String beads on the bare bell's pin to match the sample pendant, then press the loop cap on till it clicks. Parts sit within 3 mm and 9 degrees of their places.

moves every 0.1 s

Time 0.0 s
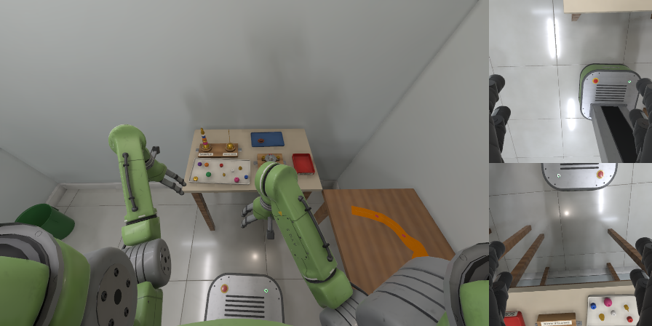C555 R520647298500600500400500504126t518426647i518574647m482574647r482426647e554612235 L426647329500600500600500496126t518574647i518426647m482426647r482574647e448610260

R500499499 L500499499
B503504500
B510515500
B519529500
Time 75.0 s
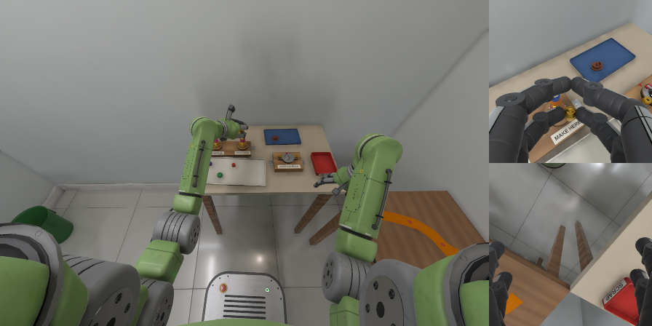C555 R584647319500600500440500580126t518426647i518574647m482574647r482426647e558612252 L499635399545558568583500444000t518507646i518493646m482487647r482513647e459620281

L505498540
L503503530501499500500
L502503520501499500500
L501502508
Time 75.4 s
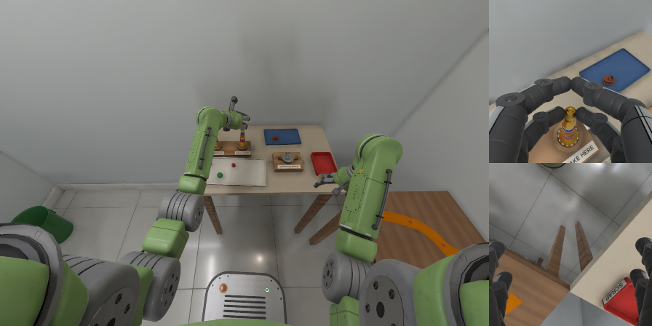C555 R584648319500600499440500580126t518426647i518574647m482574647r482426647e558611252 L501636411544557569584500446000t518507646i518493646m482487647r482513647e461614292

L500500501
hold
hold
hold
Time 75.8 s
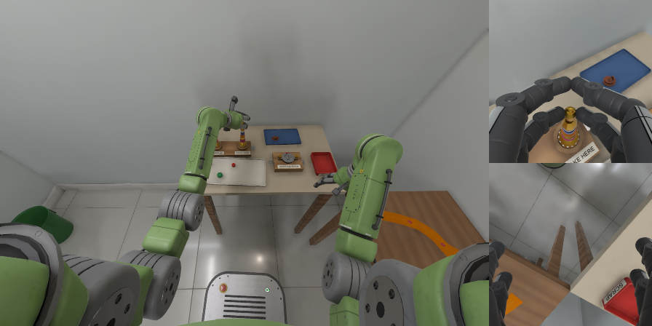C555 R584647319500600499440500580126t518426647i518574647m482574647r482426647e558611252 L501636411544557569584501446000t518507646i518493646m482487647r482513647e461614293

L499501499
L499502499
L499503499
L499504499
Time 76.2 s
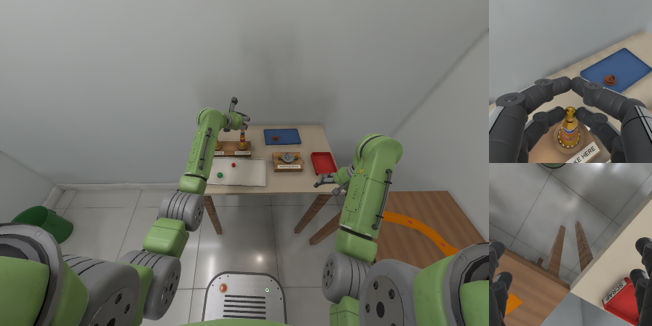C555 R584647319500600499440500580126t518426647i518574647m482574647r482426647e558611252 L501637411544557569584500446000t518507646i518493646m482487647r482513647e461615293

L499505499
L499505499
L500503499
hold
hold
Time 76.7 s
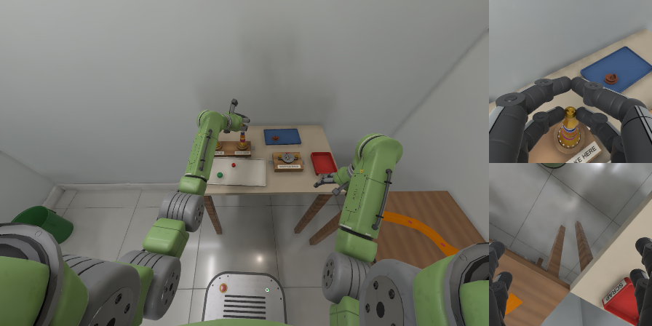C555 R584647319500600499440500580126t518426647i518574647m482574647r482426647e558611252 L501639411544557569584501446000t518507646i518493646m482487647r482513647e461615293

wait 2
Lm500507497r500492497
Lt500502500i500499500m500504498r500495498
Lt500508501i500492501m500498499r500502499
Lt500512501i500487501m500494499r500506499
Lt500511501m500493500r500507500
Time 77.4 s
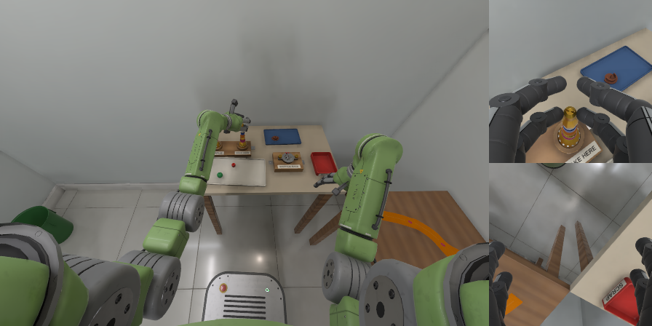C555 R584647319500600499440500580126t518426647i518574647m482574647r482426647e558611252 L501639411544557569584501446014t518516647i518486646m482484646r482516646e461615292

Lm500494500r500506500
Lm500497500r500503500
Lm500499500
hold
L499499499
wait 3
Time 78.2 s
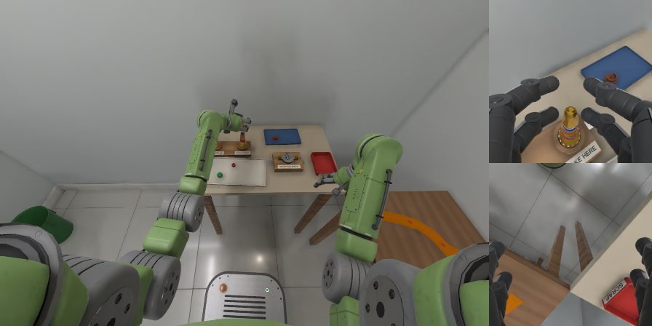C555 R584647319500600499440500580126t518426647i518574647m482574647r482426647e558611252 L500639411544557569584501446023t518520647i518481647m482480646r482520647e461615292

L499493498504500497500
L499486497508500495500
L498486496511500493500
L498487497512500492500
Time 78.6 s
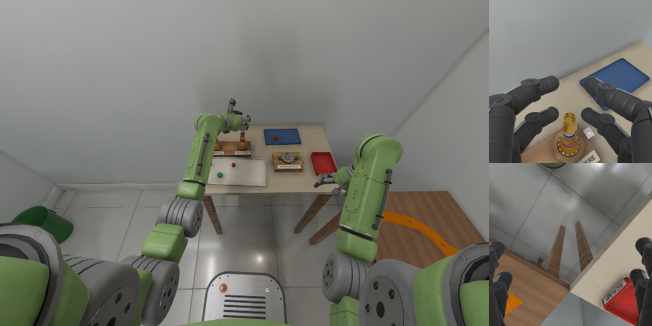C555 R584647319499600499440500580126t518426647i518574647m482574647r482426647e558611252 L500635411548547574584500446023t518520647i518481647m482480646r482520647e460618289

L499490496513500492500
L502492495514500491500
L505497494514500491500
L508501493514500491500
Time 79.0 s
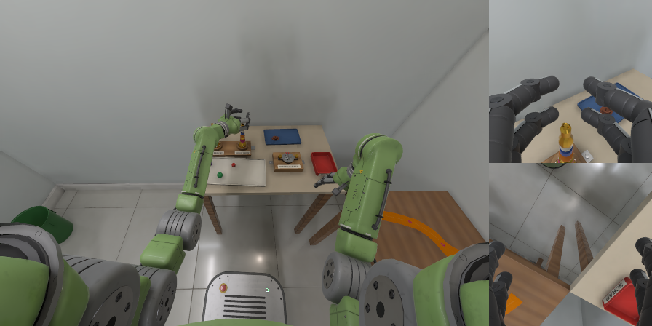C555 R584647319500600499440500580126t518426647i518574647m482574647r482426647e558611252 L501631410552526581584500446023t518520647i518481647m482480646r482520647e459625282

L510504492512500492500
L509504492510500494500
L505502495506500496500
hold
